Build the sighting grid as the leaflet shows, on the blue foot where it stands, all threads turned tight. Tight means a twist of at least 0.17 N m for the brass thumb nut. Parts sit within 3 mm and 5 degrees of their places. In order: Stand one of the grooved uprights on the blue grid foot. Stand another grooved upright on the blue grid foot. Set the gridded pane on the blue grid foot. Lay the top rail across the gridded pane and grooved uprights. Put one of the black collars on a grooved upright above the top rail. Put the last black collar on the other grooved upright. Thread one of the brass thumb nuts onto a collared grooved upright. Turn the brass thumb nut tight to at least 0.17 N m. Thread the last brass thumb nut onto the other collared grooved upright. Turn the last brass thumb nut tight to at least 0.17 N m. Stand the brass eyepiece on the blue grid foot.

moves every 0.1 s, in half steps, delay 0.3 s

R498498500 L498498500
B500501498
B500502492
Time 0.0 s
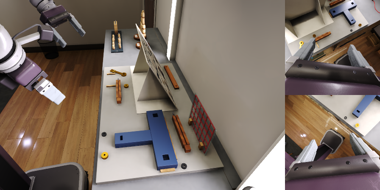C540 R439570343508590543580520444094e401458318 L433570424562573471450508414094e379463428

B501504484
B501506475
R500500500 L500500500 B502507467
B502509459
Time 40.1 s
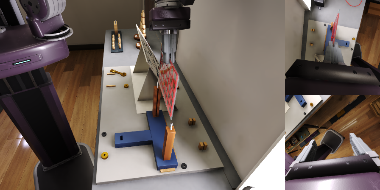C540 R386570306543590507473520406094e349459334 L520558357505592462401500488003e464462394

hold
L498500502
L498502502
L496504501
L496506499
L498508500
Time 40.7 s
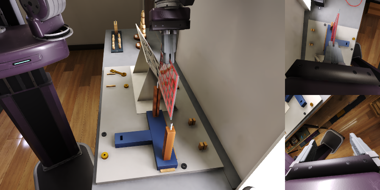C540 R386570306543590507473520406094e349459334 L520558357505592462401500488003e464462394

L498508502
L498508502
L496508501
L496508501
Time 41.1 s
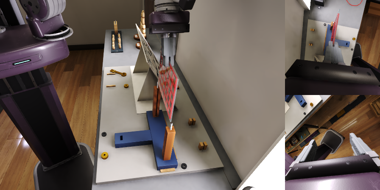C540 R386570306543590507473520406094e349459334 L520560357505592462401500488003e465462393

L498508502
L498508502
L496508501
L496508501
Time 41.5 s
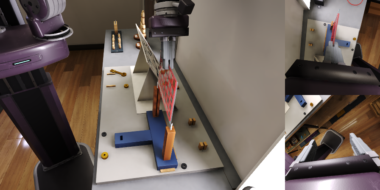C540 R386570306543590507473520406094e349459334 L520563357505592462401500488003e466463393

L498508502
L498508502
L498508502
L498508502
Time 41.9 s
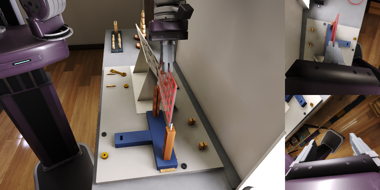C540 R386570306543590507473520406094e349459334 L519565357505592462401500488003e468464393

L498506502
L496504501
L496504501
hold
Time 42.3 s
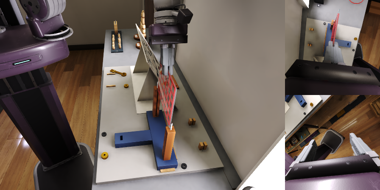C540 R386570306543590507473520406094e349459334 L520568357505592462401500488003e469465392

hold
hold
L498506502
L498518502
L498536502
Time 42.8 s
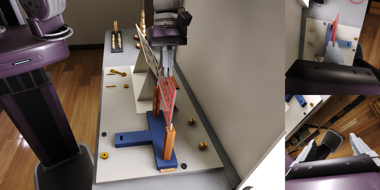C540 R386570306543590507473520406094e349459334 L519569357505592462401500488003e470466392

L498548500
L498558502
L498560502
L498560502
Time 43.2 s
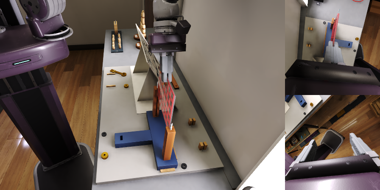C540 R386570306543590507473520406094e349459334 L520575357505592462401500488003e472468391

L496562501
L496560501
L496558501
L498548502
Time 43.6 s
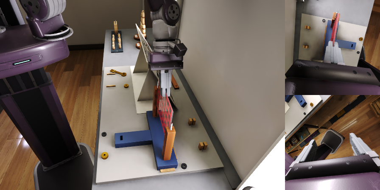C540 R386570306543590507473520406094e349459334 L520589357504592462401500488003e480476389

L497536504
L495524503
L496514501
L498506502
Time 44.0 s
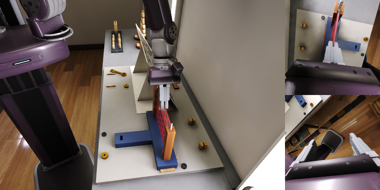C540 R386570306543590507473520406094e349459334 L520601357505592462401500488003e487485388

L498504502
hold
hold
hold
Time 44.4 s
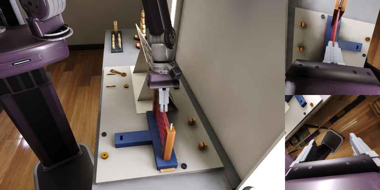C540 R386570306543590507473520406094e349459334 L519604357505592461401500488003e488487387

L500498502
hold
hold
hold
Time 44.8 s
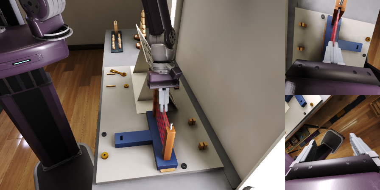C540 R386570306543590507473520406094e349459334 L519604357505592461401500488003e488488387

L498496502500500500500
hold
hold
hold
hold
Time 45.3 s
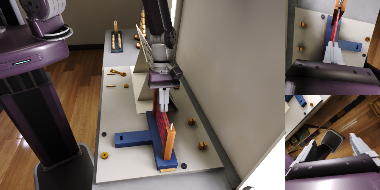C540 R386570306543590507473520406094e349459334 L520604357504592461401500488003e488488387

L496498501500500500519
hold
hold
hold
L498496502
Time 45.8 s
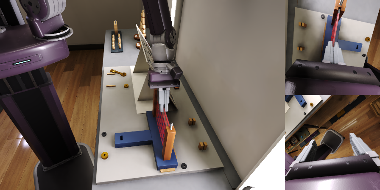C540 R386570306543590507473520406094e349459334 L520604357504592461401499488019e488487387

L498490502500500498500
L497478506
L496462512502504498500
L498450524503514496503
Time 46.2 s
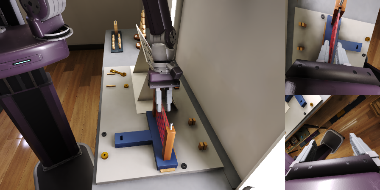C540 R386570306543590507473520406094e349459334 L520603357504592461401499488022e488487387

L503440541504526490500
L509442558507544485504
L514446575509562481500
L518462586510574477500
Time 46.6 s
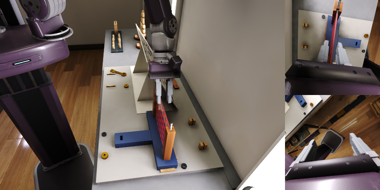C540 R386570306543590507473520406094e349459334 L520595361504593462400503495025e485482390

L519480594512582478500
L521502597514584478505
L521526597516584478500
L521544597517584481503
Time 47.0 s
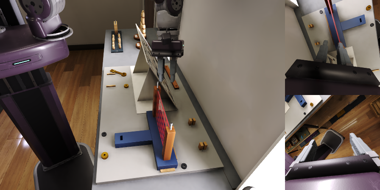C540 R386570306543590507473520406094e349459334 L523585377502594467410517541028e481475399

L521554595517582485500
L519560594518578487503
L519562596518580489500
L519560594520580491500
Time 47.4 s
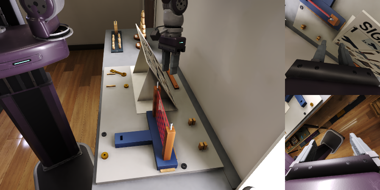C540 R386570306543590507473520406094e349459334 L528590396499597476448520583036e485479408

L519558594521578493500
L521556597521578497503
L520554599522580502500
L520554601524580504500
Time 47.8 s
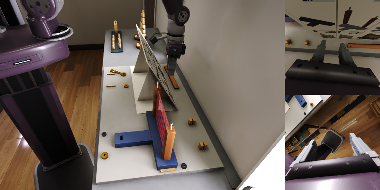C540 R386570306543590507473520406094e349459334 L532603416496599490505511599039e492491416

L522552599525578506500
L522548599527576510500
L521546597526574514500
L518542588524566516500
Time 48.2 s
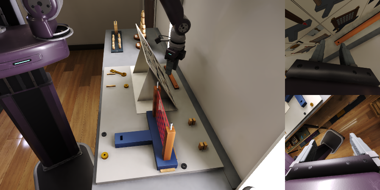C540 R386570306543590507473520406094e349459334 L537617440494599510565496576042e497504422

L516536576522554516500
L513526557516542513500
L508516536511528508500
L501508520508516503500
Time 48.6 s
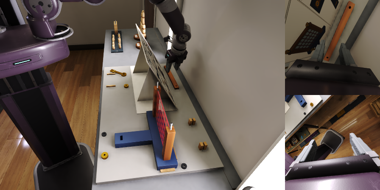C540 R386570306543590507473520406094e349459334 L541625457493596527592496539042e499520428

L499504508
L498500502502502500500
L498498500
hold
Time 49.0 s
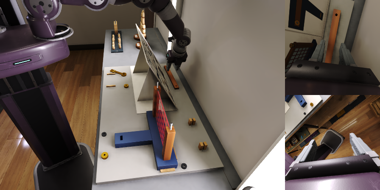C540 R386570306543590507473520406094e349459334 L543630467494593537599500516042e499528429

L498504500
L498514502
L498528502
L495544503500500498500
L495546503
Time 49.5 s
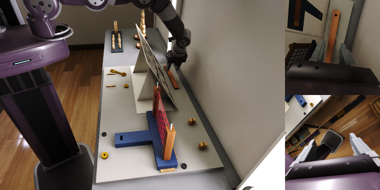C540 R386570306543590507473520406094e349459334 L544630467494592538599500516042e499529429

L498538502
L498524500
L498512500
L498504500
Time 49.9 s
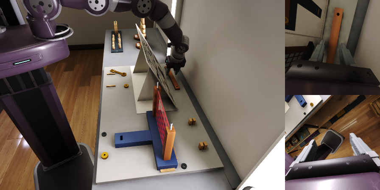C540 R386570306543590507473520406094e349459334 L543639467494592538599500516042e499538430

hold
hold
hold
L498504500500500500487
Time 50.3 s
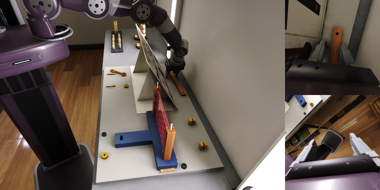C540 R386570306543590507473520406094e349459334 L543642467494592538599500516042e498542429

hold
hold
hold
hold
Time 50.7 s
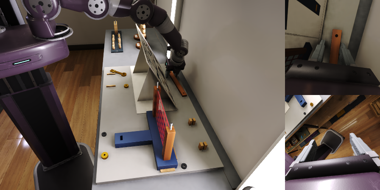C540 R386570306543590507473520406094e349459334 L543642467494592538599500516042e498542429

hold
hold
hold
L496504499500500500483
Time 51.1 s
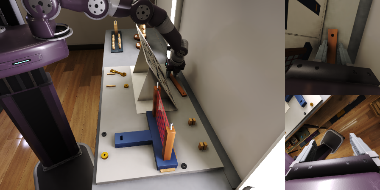C540 R386570306543590507473520406094e349459334 L543642467494592538599500516029e498542429

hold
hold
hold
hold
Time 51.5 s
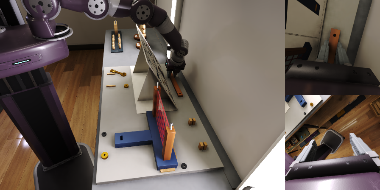C540 R386570306543590507473520406094e349459334 L543642467494592538599500516023e498543429

hold
L496500499
L496492499
L494476499
L494456497
L488436488
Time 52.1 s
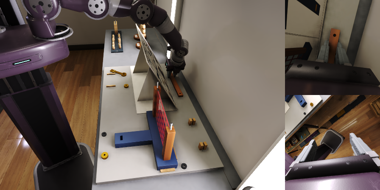C540 R386570306543590507473520406094e349459334 L543642467494592538599500516023e498542429

L481422479
L475412469
L470406463
L464400458
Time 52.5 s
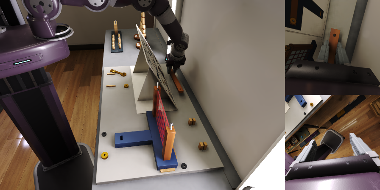C540 R386570306543590507473520406094e349459334 L542632466495592538599499516023e499531429

L463400453
L463400453498496502500
L465400454498494500500
L465400454496486497500
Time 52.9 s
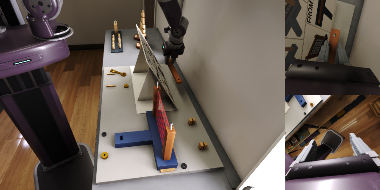C540 R386570306543590507473520406094e349459334 L536612458495592538599499516023e497508425

L465402454493476493500
L465402452487466490500
L463402451486458488500
L457408450484450485500
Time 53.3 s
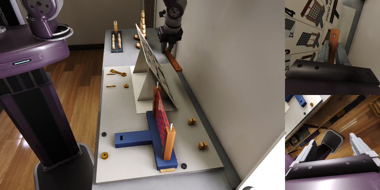C540 R386570306543590507473520406094e349459334 L530594449495593537598497521023e489487418

L452412449484446485500
L448422445482440487500
L452438437480436489500
L465458427480428489500
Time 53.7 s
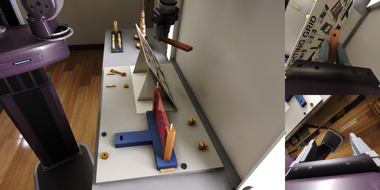C540 R386570306543590507473520406094e349459334 L521572437496597526584489553023e475470414

L477478417479418491500
L491498405477412494500
L500514399474406496500
L507524396474404500500
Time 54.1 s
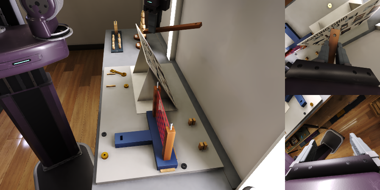C540 R386570306543590507473520406094e349459334 L512560423497599511547492588023e462460410

L507530396475404504500
L507536396476404508500
L509542398476404510500
L511548398477404515500
